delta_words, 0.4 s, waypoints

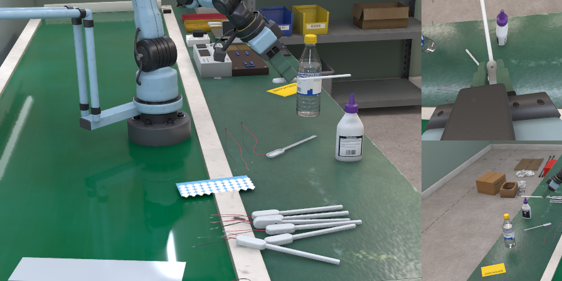R 160 416 1471, 61 78 15, 24 0 -97, 19. Camera 621, -1 36 93, 100 2 0

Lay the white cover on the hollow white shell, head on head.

R left 18 down 128 away 33 ccw 29 close 2
